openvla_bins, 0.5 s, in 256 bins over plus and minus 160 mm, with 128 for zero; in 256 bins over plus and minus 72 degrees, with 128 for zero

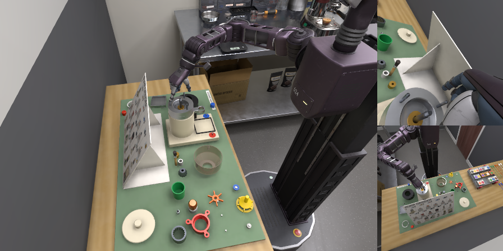R -35 -129 964, 3 68 73, -77 48 -42, 61, tips 12 -11 103, 13 89 104, 5 36 62, -8 34 56, -18 32 49. Base. Camera 1665, -2 -69 -73

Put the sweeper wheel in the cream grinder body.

139 148 81 126 133 133 100 128 144 129 127 111 129 128 128 128 128 128 128 128 128 128 128 128 128
